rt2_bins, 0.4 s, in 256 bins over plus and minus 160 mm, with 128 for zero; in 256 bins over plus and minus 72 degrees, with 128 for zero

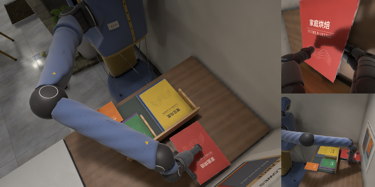R 963 -118 57, -2 52 -85, 4 -85 -52, 88, tips 0 -55 177, 15 56 178, -15 55 178. Base. Camera 962 -297 992, -41 16 -90, 55 83 -10

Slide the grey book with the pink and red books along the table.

0 127 175 128 128 128 128 115 128 128 128 128 127 128 128 127 128 128 128 128
